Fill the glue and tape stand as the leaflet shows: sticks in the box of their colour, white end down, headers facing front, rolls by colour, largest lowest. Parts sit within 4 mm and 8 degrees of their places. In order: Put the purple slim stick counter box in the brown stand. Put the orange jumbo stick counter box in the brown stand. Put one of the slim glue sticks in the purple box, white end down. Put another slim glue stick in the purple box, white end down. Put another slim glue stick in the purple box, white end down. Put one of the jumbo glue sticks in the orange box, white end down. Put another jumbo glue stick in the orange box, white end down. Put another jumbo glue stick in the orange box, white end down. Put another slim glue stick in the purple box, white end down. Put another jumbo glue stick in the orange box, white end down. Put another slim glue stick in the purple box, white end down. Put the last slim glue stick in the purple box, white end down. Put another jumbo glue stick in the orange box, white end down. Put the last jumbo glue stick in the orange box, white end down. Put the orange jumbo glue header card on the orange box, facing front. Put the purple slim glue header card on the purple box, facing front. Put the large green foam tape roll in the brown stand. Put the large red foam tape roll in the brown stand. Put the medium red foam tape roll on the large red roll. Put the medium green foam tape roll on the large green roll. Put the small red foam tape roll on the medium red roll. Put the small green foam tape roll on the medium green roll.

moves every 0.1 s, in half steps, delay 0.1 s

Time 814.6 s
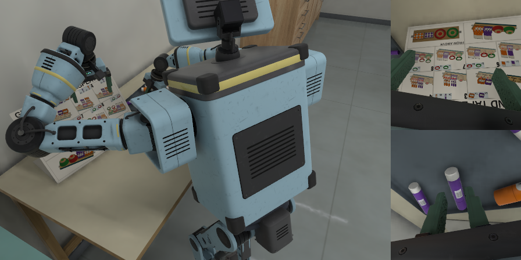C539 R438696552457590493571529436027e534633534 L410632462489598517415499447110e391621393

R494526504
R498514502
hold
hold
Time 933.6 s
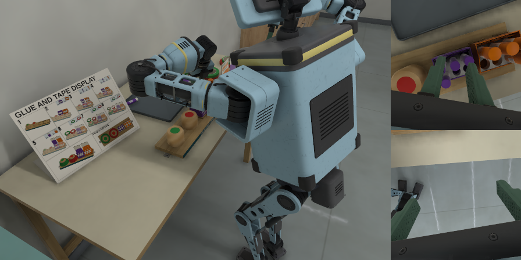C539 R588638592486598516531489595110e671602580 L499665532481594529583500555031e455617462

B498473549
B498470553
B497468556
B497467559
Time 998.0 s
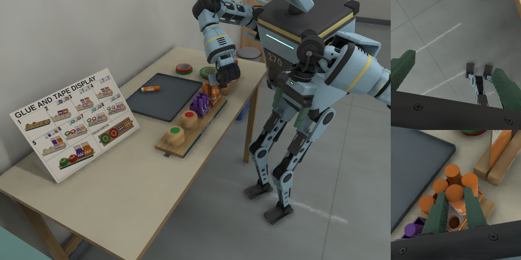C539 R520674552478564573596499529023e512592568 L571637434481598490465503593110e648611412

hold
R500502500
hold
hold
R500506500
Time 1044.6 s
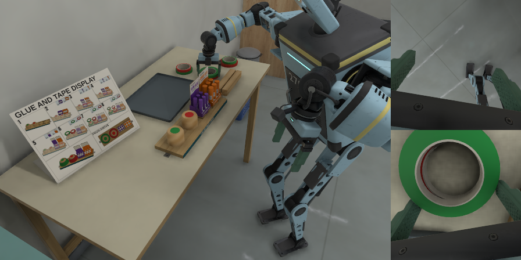C539 R517702619500600501599500486107e586623640 L560637390480598494482503598110e631611354

hold
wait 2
R500500500500500500497
R500500500500500500496e502508502
R500500500500500500508
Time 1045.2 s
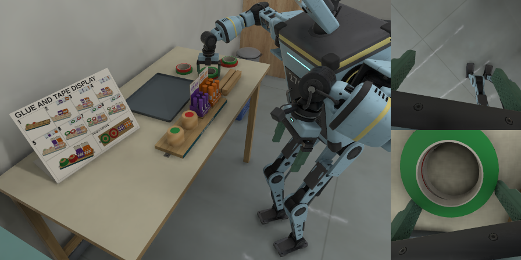C539 R517702619500600501599500486104e586623640 L560637390480598494482503598110e631611354

R500500500500500500508
hold
hold
R500500500500500500508
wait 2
R500500500500500500508
hold
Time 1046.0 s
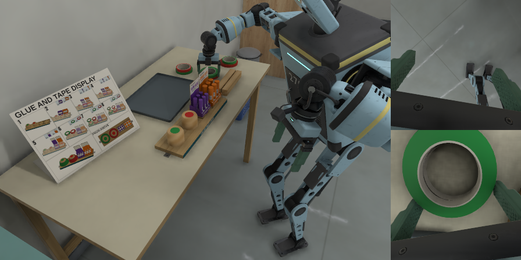C539 R517702619500600501599500486100e586624640 L560637390480598494482503598110e631611354

hold
R500500498500500500508
hold
R500500500
hold
R500500500500500500508
R500500500
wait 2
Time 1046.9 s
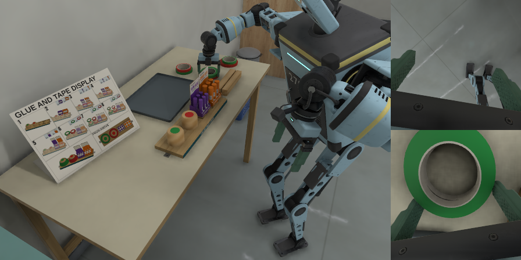C539 R517702619500600501599500486098e586624640 L560637390480598494482503598110e631611354

R500480500500500500508
R496458498
R483444485500502500500
R468438467
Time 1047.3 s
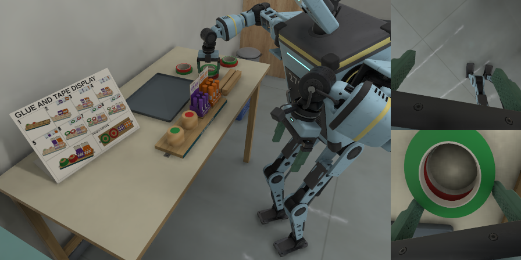C539 R516696619500600500599500486097e587624640 L560637390480598494482503598110e631611354

R450440450500504500500
R435446439500506500508
R433450433500506500500
R435454431500506500500
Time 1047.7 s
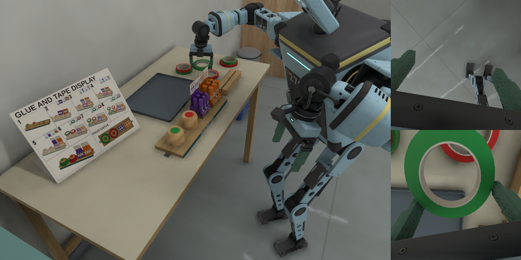C539 R504683607500600500599500483097e577622637 L560637390480598494482503598110e631611354

R436458425500506500500
R440462421500506500500e418478460
R444466417502506500500
R446470412500506502500
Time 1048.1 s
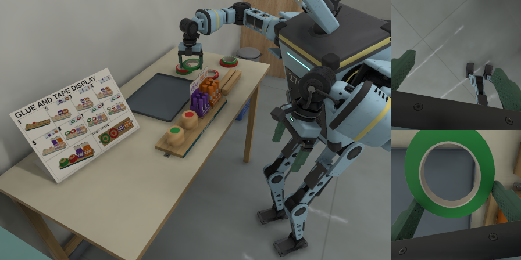C539 R491674591501600501598500478096e559619630 L560637390480598494482503598110e631611354

R450478410500506500500
R454480406500506500500
R457486404500506500500
R461492402500506500500
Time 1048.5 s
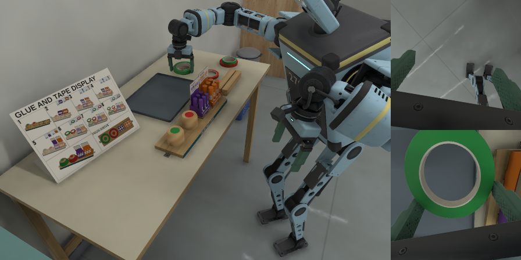C539 R480669571501600501596499474096e542615617 L560637390480598494482503598110e631611354

R465496400500506500500e442488427
R469498397500508502500e448488424
R473498397500508502500e452492420
R475500397500506500500e458496418
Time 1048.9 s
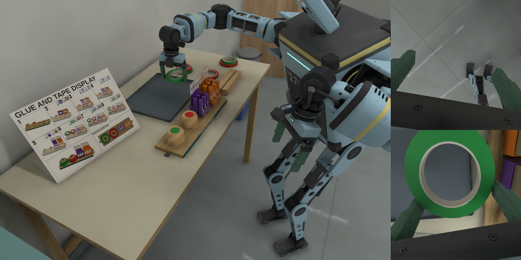C539 R472668549501600502595499468096e529613601 L560637390480598494482503598110e631611354

R479506397500506500500e460500412
R483508395500506500500e466502410
R487506394500506500500e474502409
R493510394500506500500e478506407
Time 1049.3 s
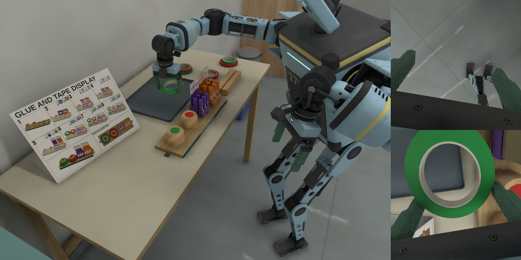C539 R468668526502600502593498464096e521612581 L560637390480598494482503598110e631611354

R497510394500508502500e484506409
R503512396500508502500e490506408
R507512396500506500500
R513514395500506500500
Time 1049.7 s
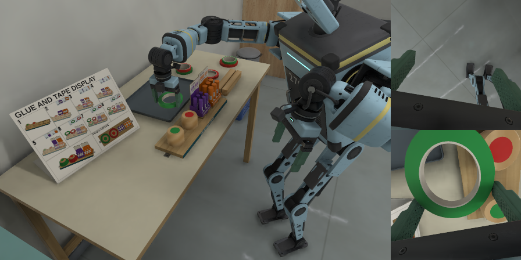C539 R467671502502600502591499458096e517614561 L560637390480598494482503598110e631611354

R519522397500506500500
R521520401500506502500
R522524411500504500500
R518526425500504500500
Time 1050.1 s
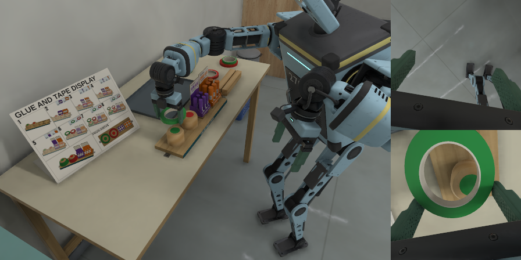C539 R471675480503600502589499454096e519618539 L560637390480598494482503598110e631611354

R512532455
R503532484
R500520500e500504496
R500506500500500500508
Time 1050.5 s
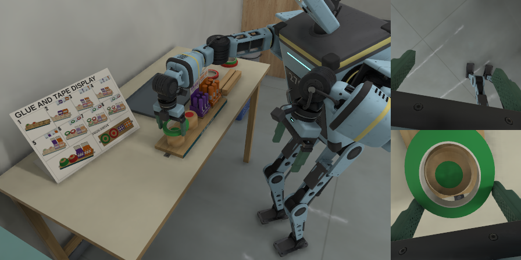C539 R473682472503600502588499453096e522622528 L560637390480598494482503598110e631611354

hold
hold
hold
hold
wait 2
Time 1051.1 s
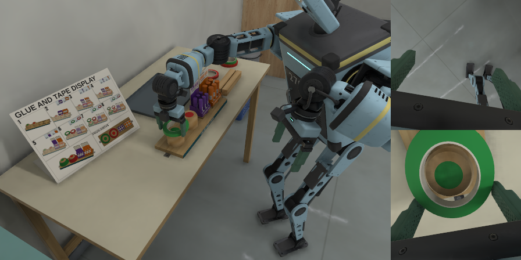C539 R473682472503600503588499453095e522622528 L560637390480598494482503598110e631611354

R498502500498500498500
R496506500
R496508500
R498506500
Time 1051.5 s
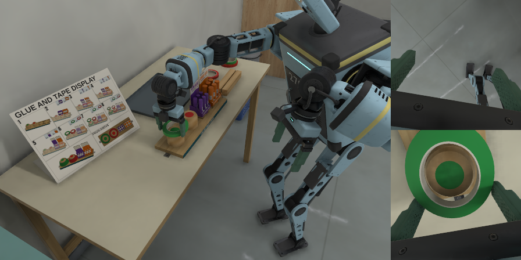C539 R472683472504600502588498453095e522622527 L560637390480598494482503598110e631611354

R500506500
R500508500
R498508500
R498506500
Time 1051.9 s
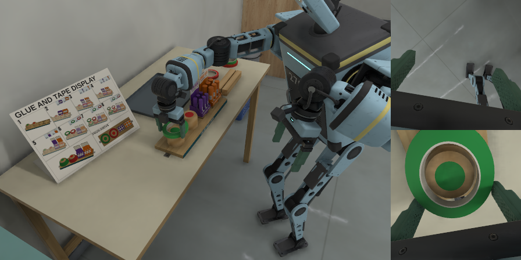C539 R472684472504600502588498453095e523623527 L560637390480598494482503598110e631611354

R500504500
R500504500
R500506500
hold
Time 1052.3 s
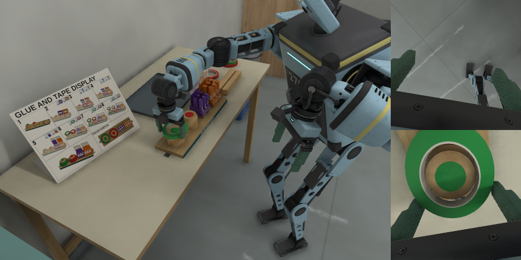C539 R472685472503600502588498453095e523624527 L560637390480598494482503598110e631611354

R502506500
R502508500
R502512500498500498500
R502514500498500498508
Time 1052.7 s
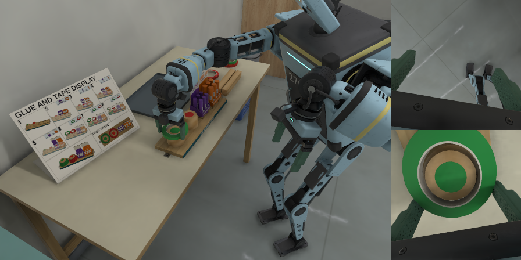C539 R472686472503600501588498453098e523625526 L560637390480598494482503598110e631611354

R504512500500500498508
R504506502502500498508
R504500502502500498508
R502500502500500498508
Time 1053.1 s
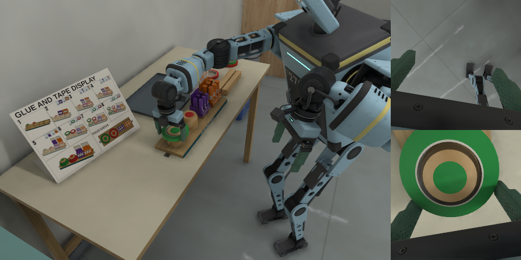C539 R472688472503600501588497453103e523626526 L560638390480598494482503598110e631611354

hold
R504498504502502500508
hold
hold
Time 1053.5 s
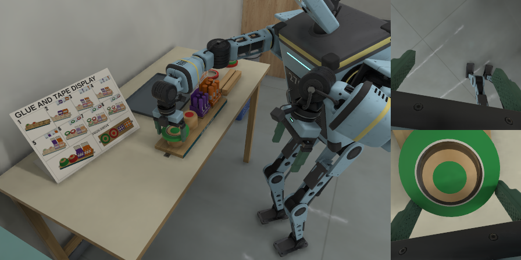C539 R472688471503600501588498453105e523626526 L560638390480598494482503598110e631611354

R504498504500500498508
hold
hold
R504514504
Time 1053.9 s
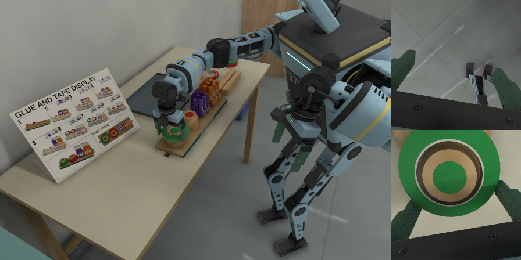C539 R472688471503600500588497453105e523626527 L560637390480598494482503598110e631611354

R504528504
R504534504
R504532504
R504532504
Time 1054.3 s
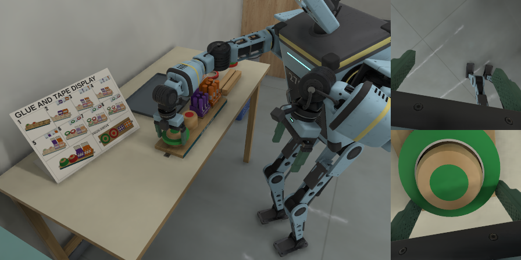C539 R472693471503600500589498454105e523628526 L560638390480598494482503598110e631611354

R504530504
R504524504
R504514504502502498510
R504508504
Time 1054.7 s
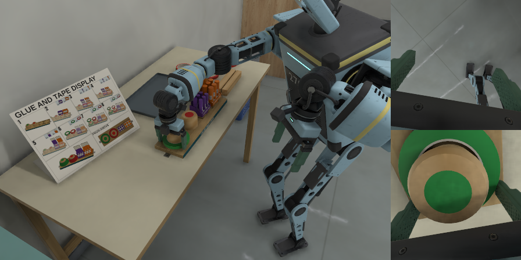C539 R472699471503600500588498453107e524632524 L560637390480598494482503598110e631611354

hold
R498500494
R495500488
hold
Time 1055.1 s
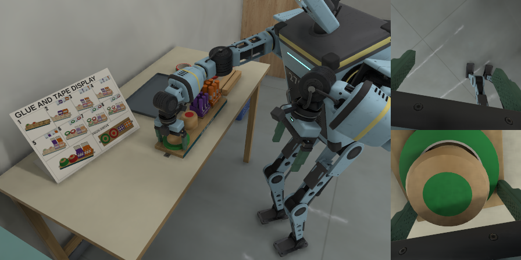C539 R472699471504600501588497453110e525633522 L560637390480598494482503598110e631611354

hold
hold
hold
hold
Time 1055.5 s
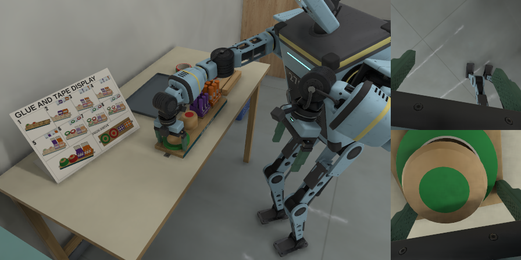C539 R471699471504600501588497453110e527633520 L560637390480598494482503598110e631611354

R500480498
R498456500
R498436500
R500426504500500500497
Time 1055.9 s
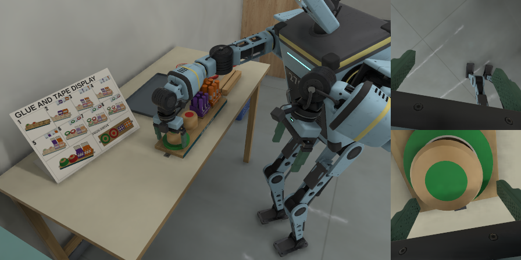C539 R471693470504600501588497453110e526630521 L560637390480598494482503598110e631611354

R507428520e474448551
R514434539500502500497
R521446561500504500500
R528456579500504500500
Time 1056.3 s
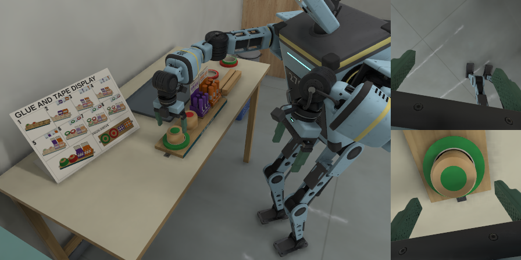C539 R474678476503600501588498452105e521620532 L560637390480598494482503598110e631611354

R534462590500504500500
R537462594500506500500
R539462598500506498500e505470614
R539466600500506498500
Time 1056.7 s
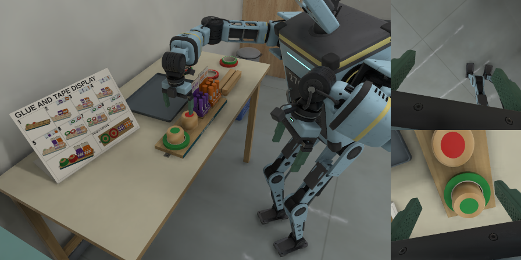C539 R482669496502600501586498449105e517614559 L560637390480598494482503598110e631611354

R539470602
R539474602502504500500
R539476602502506500500
R541480602500506498500e543490598
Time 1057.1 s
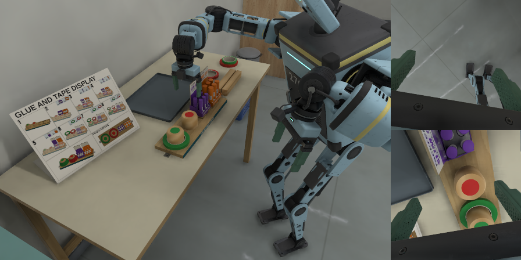C539 R491663518502600501584499446105e522609583 L560637390480598494482503598110e631611354

R541484606500506498500
R541488606500506500500
R541492606502506500500
R541494606502506498500
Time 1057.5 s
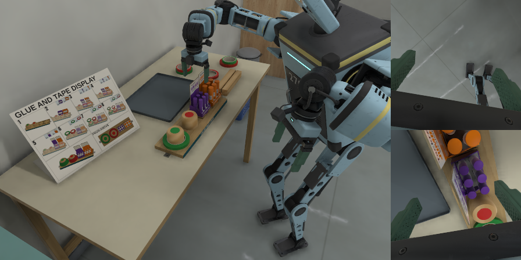C539 R500660541501600500582499442105e533609605 L560637390480598494482503598110e631611354

R541496604500506498500
R541498604500506500500
R541498606502504500500
R541498606502504500500
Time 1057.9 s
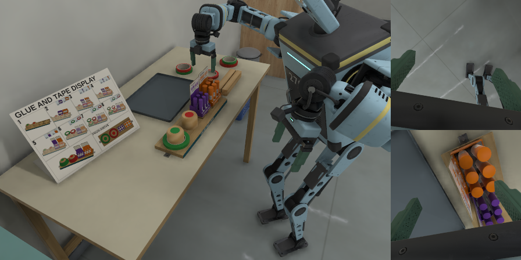C539 R509659564501600500579499439105e549613623 L560637390480598494482503598110e631611354

R543500606502506500500
R543500604502506498500
R543502604500506498500
R541504606500506500500e596532530
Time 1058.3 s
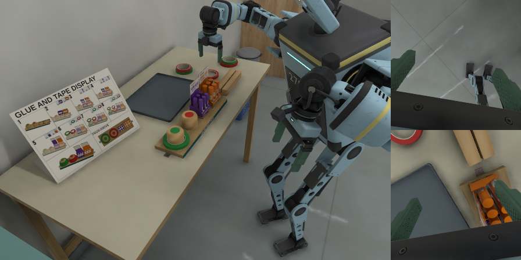C539 R519659586502600500577499436105e570619635 L560637390480598494482503598110e631611354

R541508604502506500500e591536522
R543514602502506500500e591528514
R541520600500504500500e590506508
R541528600500504498500e586484504
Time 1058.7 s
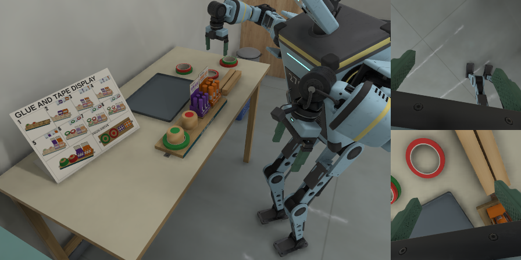C539 R528662609501600500574499433105e591626640 L560637390480598494482503598110e631612354

R541532600502506498500e582482500
R541532598502506500500
R541538596
R538546594500504500500
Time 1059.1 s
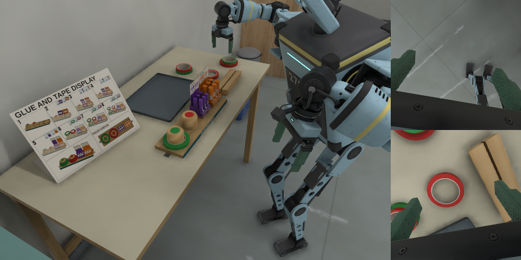C539 R537669631501600500571499430105e609624640 L560637390480598494482503598110e631611354

R538550592500506500500e542510492
R538552592e536514492
R536550586502504502500e528512493
R534546580502506500500
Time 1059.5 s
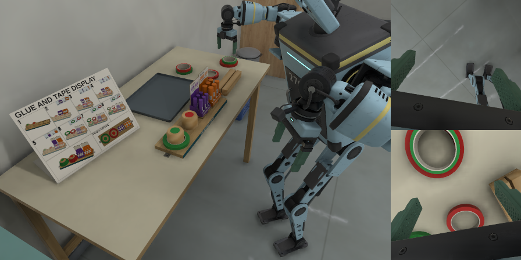C539 R545680651501600500569499428105e619625639 L560637390480598494482503598110e631611354

R527538567500504500500
R518528547
R511518527502502500500
R505506512
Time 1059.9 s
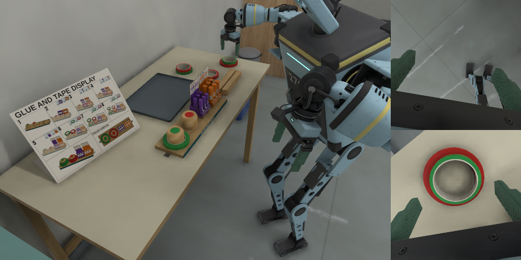C539 R550688664500600500567499426105e621626638 L560637390480598494482503598110e631611354

hold
hold
R500516498
R500534496
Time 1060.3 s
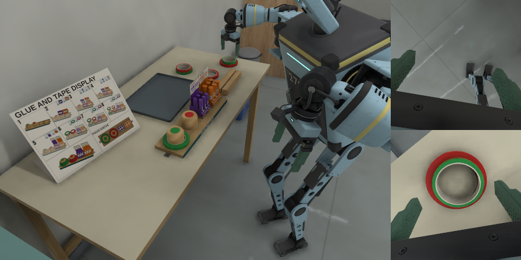C539 R551689665500600501567500426105e621626638 L560637390480598494482503598110e631611354

R500542496e498514500
R500544496e502518498
R500540498
R502532500500498500500
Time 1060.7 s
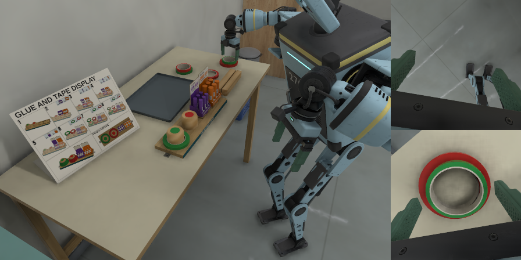C539 R551698664501600500567500425105e621629638 L560637390480598494482503598110e631611354

R500516500
hold
hold
R500500500500500500481
hold
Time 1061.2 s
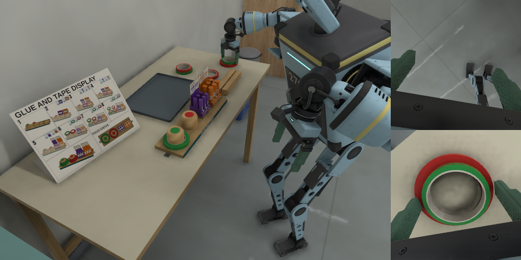C539 R551701664500600500567500426105e620630638 L560637390480598494482503598110e631611354

hold
hold
hold
hold
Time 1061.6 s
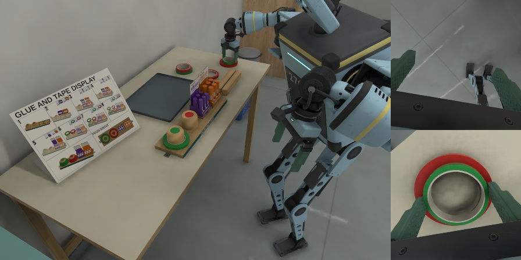C539 R551701664501600500567500426086e620630638 L560637390480598494482503598110e631611354

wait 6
R500482500
R502464498
R515456485500496500500
R531460471500488500500
